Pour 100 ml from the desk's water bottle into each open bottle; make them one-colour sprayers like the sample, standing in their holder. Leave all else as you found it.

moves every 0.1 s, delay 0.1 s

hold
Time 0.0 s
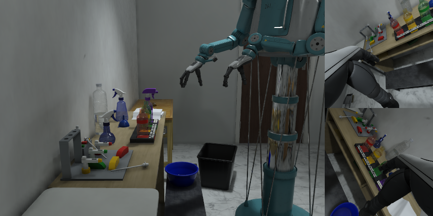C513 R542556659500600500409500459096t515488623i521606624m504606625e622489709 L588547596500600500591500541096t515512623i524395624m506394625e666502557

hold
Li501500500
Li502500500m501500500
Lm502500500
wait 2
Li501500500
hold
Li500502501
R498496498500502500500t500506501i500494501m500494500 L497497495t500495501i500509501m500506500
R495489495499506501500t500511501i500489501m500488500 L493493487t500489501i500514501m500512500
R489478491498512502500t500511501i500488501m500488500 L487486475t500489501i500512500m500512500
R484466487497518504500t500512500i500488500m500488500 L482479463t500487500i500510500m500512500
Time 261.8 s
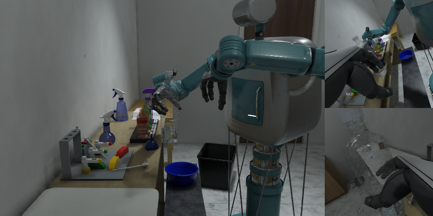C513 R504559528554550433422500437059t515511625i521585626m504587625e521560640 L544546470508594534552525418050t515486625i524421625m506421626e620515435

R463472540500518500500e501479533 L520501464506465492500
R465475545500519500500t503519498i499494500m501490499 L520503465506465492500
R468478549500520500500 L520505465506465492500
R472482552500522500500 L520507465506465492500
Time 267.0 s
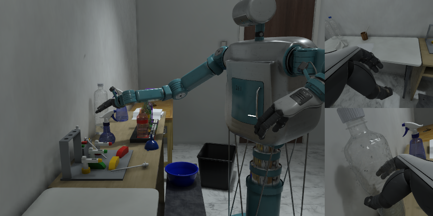C513 R411586633413550495494500600062t515509624i521584626m504587626e520560638 L569556428469585543582500558050t515486625i524421625m506421626e671517446

Rt500499500i500502500m500502500
Rt500498500i500503500m500503500
Rt500491500i500509500m500509500
Rt499484499i500516499m500514499
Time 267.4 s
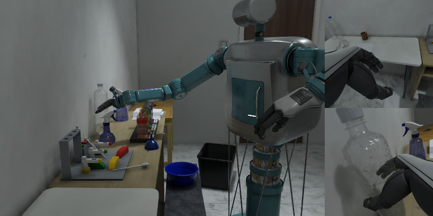C513 R411586633413550495494500600070t515505624i521589626m504592625e520560638 L568556428469585543582500558050t515486625i524421625m506421626e671517446

Rt500484499i500514499m500513500
Rt500491499i500511498m500507500
Rt500498500i500507498m500501500
hold
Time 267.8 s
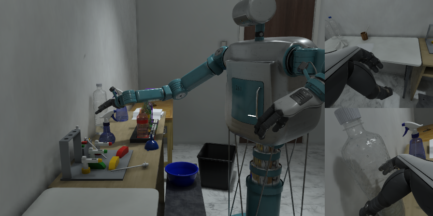C513 R411586633414550495494500600096t515490624i521606624m504603625e520560638 L568556428469585543582500558050t515486625i524421625m506421626e671517446

R505497500i500502499
R513492500i500499500
R523486500500501500500i500497501e512501523
R532481501i500495502
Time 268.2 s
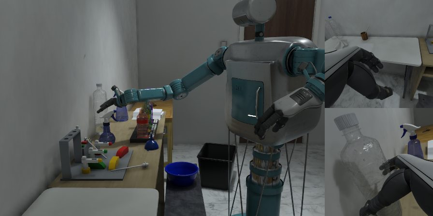C513 R416583633413550496495500600096t515491624i521607623m504603625e523561643 L568556428469585543582500558050t515486625i524421625m506421626e671517446

R536479501
R537479501
R532482501
R525486501i500499500
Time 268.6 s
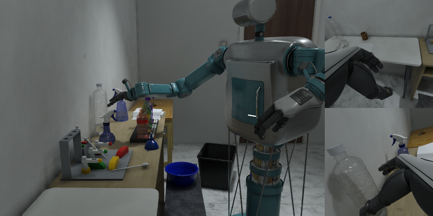C513 R431575634413550496495500600096t515491624i521603625m504603625e529560655 L569556428469585543582500558050t515486625i524421625m506421626e671517446

R515491500
R506496500
hold
hold
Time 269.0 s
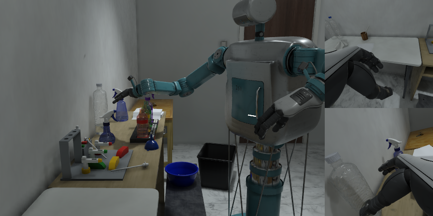C513 R435573634413550496495500600096t515491624i521602625m504603625e531560658 L568556428469585543582500558050t515486625i524421625m506421626e671517446

R500500500
Rt500501500m500499500
R501496497501499498500t500507500i500493500m500493500
R503489491502497496500t500513500i500487500m500488500e495493502
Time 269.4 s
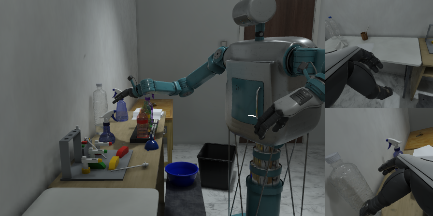C513 R435572634414551496495499600092t515493624i521600625m504601625e531560658 L568556428469585543582500558050t515486625i524421625m506421626e671517446

R507483483504494492500t500512500i500488500m500488500
R511482474506491488500t500512500i500489500m500488500
R517487464509487484500t500513500i500488500m500488500
R522496456511484481500t500513500i500488500m500488500
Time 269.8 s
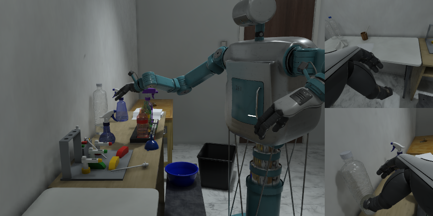C513 R441566623424564491482492598060t515509624i521584625m504585625e527557656 L568556428469585543582500558050t515486625i524421625m506421626e671517446

R526504451512481478500t500511500i500488500m500488500e487496485
R529508450513479478500t500509500i500495500m500494500e487496483
R532511451513478478500t500502500i500495500m500495500e489499483
R534514452512476479500t500502500m500497500e491502481
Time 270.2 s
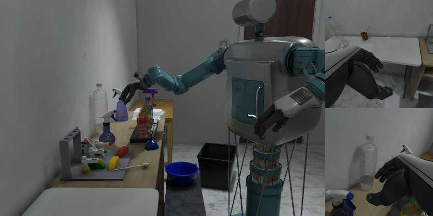C513 R454570603450586487451484586039t515520624i521574625m504574625e522556649 L568556428469585543582500558050t515486625i524421625m506421626e671517446

R535516454512475480500m500499500e490497485
R537519457511475480500t501510498i500493498m500497499e486485490
R538521460510475481500t500502500i500498500m500499500e487485491
R537524464510475483500t501509498i500494499m500496499e492496489
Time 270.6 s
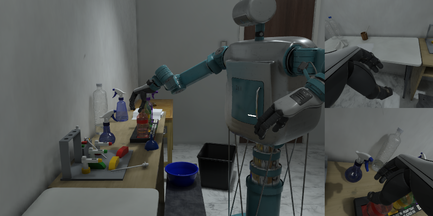C513 R471578585480598491420489559029t515526624i521568624m504571625e517552643 L568556428469585543582500558050t515486625i524421625m506421626e671517446

R533529469508476486500t500497501i500503501m500500501
R527535476506480489500
R520533483504486492500
R512526490502492495500i500502500
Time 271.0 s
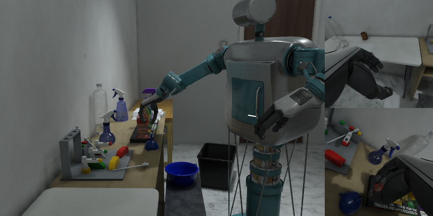C513 R484591575497600499406498533032t515523624i521570625m504571626e518556639 L568556428469585543582500558050t515486625i524421625m506421626e671517446

R506516495501496497500
R502506498500498499500
hold
hold
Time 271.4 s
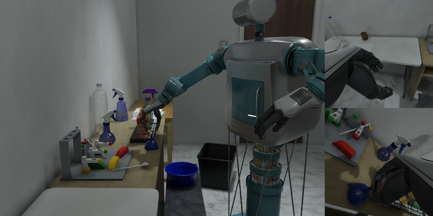C513 R486595574500600500404500529033t515523624i521571625m504571626e519558639 L568556428469585543582500558050t515486625i524421625m506421626e671517446

hold
hold
R499506500
R499513499
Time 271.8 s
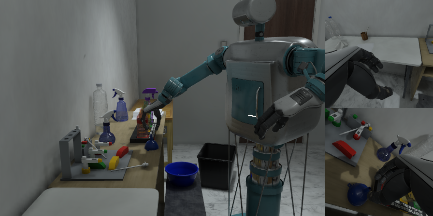C513 R486596574500600500404500529033t515523624i521571625m504571626e519558639 L569556428469585543582500558050t515486625i524421625m506421626e671517446

R499517499
R499516499500501500500
R499515499
R500515499
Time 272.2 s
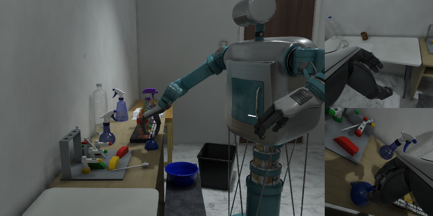C513 R485603574500600500405500530033t515523624i521571625m504571626e520560638 L568556428469585543582500558050t515486625i524421625m506421626e671517446

R500513500e501501500
R500510500
R500505500
R500502500
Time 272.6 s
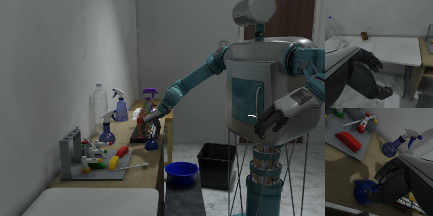C513 R485607574500600500405500530033t515523624i521571625m504571626e521561639 L568556428469585543582500558050t515486625i524421625m506421626e671517446

hold
Rt500506500i500496500m500494500
hold
Ri500496500m500494500
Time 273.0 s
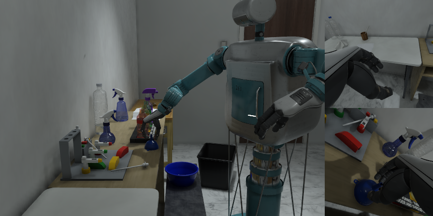C513 R485607574500600500405500530026t515527625i521568625m504567626e521561639 L568556428469585543582500558050t515486625i524421625m506421626e671517446

Rt500505500i500496500m500494500
Rt500504500i500496500m500494500
Rt500504500i500496500m500494500
Rt500505500i500495500m500494500
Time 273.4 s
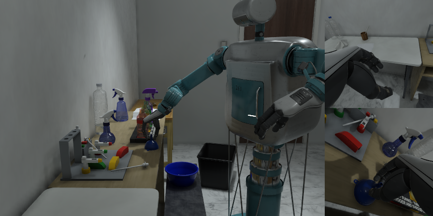C513 R485607574500600500405500530015t516532625i521564625m504560626e521561639 L568556428469585543582500558050t515486625i524421625m506421626e671517446

Rt500505500i500495500m500494500
Rt500505500i500495500m500494499
Rt499501500i500495500m500498499
Rt499500499i500495500
